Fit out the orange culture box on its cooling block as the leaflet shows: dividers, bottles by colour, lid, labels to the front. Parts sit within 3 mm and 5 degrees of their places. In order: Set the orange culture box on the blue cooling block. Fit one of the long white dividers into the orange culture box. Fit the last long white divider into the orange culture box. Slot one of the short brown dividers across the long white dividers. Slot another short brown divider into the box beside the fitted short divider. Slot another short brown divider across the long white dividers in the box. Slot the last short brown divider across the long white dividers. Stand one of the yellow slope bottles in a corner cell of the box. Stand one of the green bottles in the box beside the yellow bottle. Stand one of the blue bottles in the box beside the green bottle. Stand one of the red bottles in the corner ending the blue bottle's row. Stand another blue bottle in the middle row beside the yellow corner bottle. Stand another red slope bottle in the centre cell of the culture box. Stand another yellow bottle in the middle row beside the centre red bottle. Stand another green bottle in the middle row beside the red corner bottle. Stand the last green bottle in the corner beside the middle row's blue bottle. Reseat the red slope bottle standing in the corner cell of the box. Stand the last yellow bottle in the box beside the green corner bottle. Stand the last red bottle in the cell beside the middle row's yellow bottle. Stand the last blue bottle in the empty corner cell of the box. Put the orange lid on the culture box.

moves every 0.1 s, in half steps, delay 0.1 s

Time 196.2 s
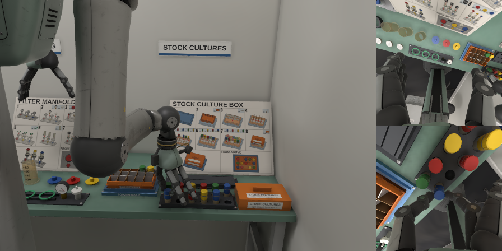C519 R485620444499600500568501427019t500481646i523600631m500518647r477602629e462552365 L385551476499600499598501518126t500576645i523426647m500426647r477426647e324456446

R501446498t500508496i500496503m500486494r500494505
R498428499502500501500i500494505r500494505
R493432504t500509497i500495504r500494505
R486446513i500496503r500494505
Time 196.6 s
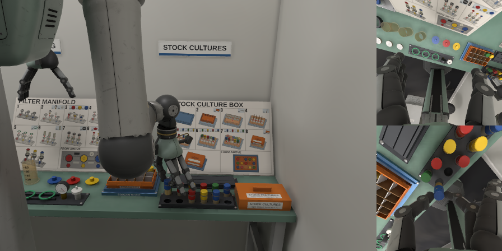C519 R485609444499600500568501427017t500481644i523594636m500516646r477598633e478551361 L385551476499600499598501518126t500576645i523426647m500426647r477426647e323456446

R468470531r500493505
R450488550i500497502r500493505
R438496565498498499500r500493504
R432498572r500494504
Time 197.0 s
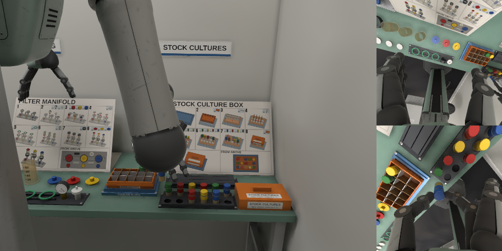C519 R479602451499600500568501427017t500482644i523590639m500516646r477591638e489550368 L385551476499600500598501518126t500576645i523426647m500426647r477426647e324456446

R429498573
R430496571501498502500i500499501r500495503
R430496570r500498501
R434498564
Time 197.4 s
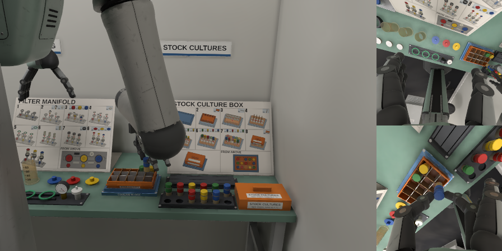C519 R464602467499600499569500428017t500482644i523589640m500516646r477585642e487552386 L385552477499600499598501518126t500576645i523426647m500426647r477426647e324456446

R451504548r500499500
R468510532
R483516516i500501499r500498501
R493520502r500497501
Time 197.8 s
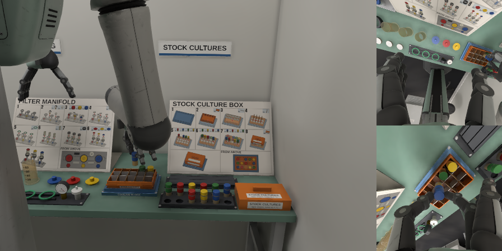C519 R453603478499600499569500428017t500482644i523587641m500516646r477583643e479553398 L385552477499600499598501518126t500576645i523426647m500426647r477426647e324455446

R499514498500500500500
hold
Rr500497501
hold
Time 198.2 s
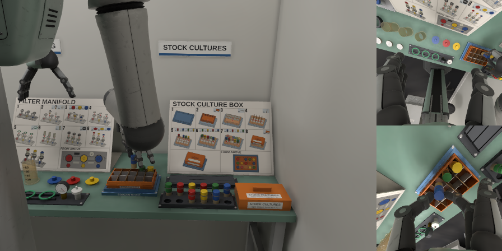C519 R452607479499600499569500428017t500482644i523584643m500516646r477580644e476554398 L385551476499600500598501518126t500576645i523426647m500426647r477426647e323455446

R499500498t500507498m500488496
R499514498499500498500t500506499i500505497m500491497
R499528498t500505499i500506496m500492498r500501500
R498538499499500498500t500505499i500506496m500493498r500504499
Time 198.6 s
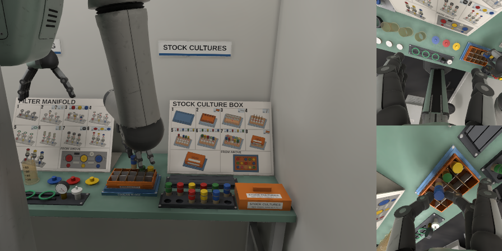C519 R452608479499600499569500428017t500481645i523584643m500516646r477578645e475554398 L385551476499600499598501518126t500576645i523426647m500426647r477426647e323455446

R499542498t500504499i500506496m500494498r500506497
R499532498i500506496r500506497
R499520496i500507495m500494498r500506496
R501508498t500503499i500505496m500495498r500506497
